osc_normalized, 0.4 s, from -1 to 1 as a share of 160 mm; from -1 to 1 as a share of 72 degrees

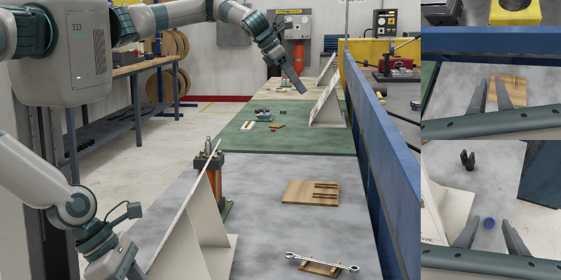R 565 -502 45, 52 15 -84, 29 -96 1, 56. L 629 440 334, 54 20 -82, 34 -94 0, 20. Base. Camera 937 -1200 561, -35 91 -23, 94 35 -3

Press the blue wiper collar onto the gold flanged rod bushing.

[0.038, 0.024, -0.121, 0.003, 0.004, 0.020, 0.13, 0.004, 0.000, -0.002, 0.000, 0.000, 0.000, 0.69, 0.000, 0.000, 0.000]
